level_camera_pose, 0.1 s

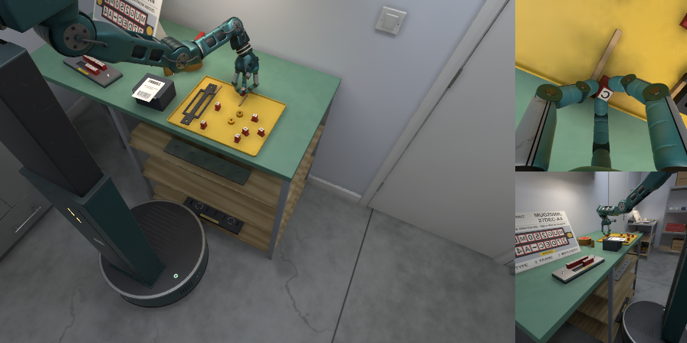R -10 903 1024, -6 99 -12, -89 0 45, 16, tips 0 -13 151, 16 10 152, -14 8 152. Base. Camera 1836, 4 82 56, 100 -5 0
R497726506494599488411500545016t500500500i500500500m500500500 B500500500

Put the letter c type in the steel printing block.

R497725506494599488411500545001i495497498m506497498
